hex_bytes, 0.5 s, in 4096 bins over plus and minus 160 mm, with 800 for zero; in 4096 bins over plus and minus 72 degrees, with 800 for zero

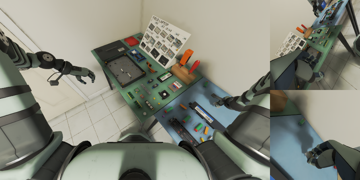R 538 546 226, 0 100 1, 81 -1 58, 4, tips 13 29 105, 20 47 106, 5 43 105, -8 35 48. L -274 428 322, 0 100 0, -94 0 -35, 30, tips 12 -18 104, 18 -61 105, 3 -61 105, -10 -61 102. Base. Head 0 58. Camera 607, 0 85 53, 100 0 0

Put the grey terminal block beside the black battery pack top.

8016F98CB7F680080DFFF8008008008008008007FC7F17F980080C7F47FD7FB8018008008009E5800800800800800800800800800800800800800800800800800
